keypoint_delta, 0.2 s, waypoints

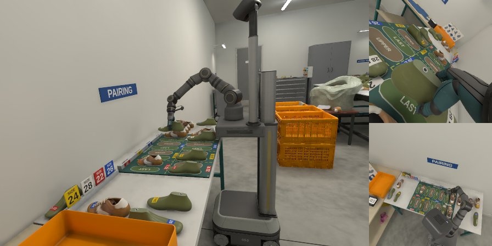R -124 362 1327, 0 100 1, -26 1 -97, 48, tips 12 7 105, 18 66 105, 3 67 105. Base. Camera 464, -2 24 97, 100 9 0

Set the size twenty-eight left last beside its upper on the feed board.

R502506501495501484503501512t502527496i499483497m500490498
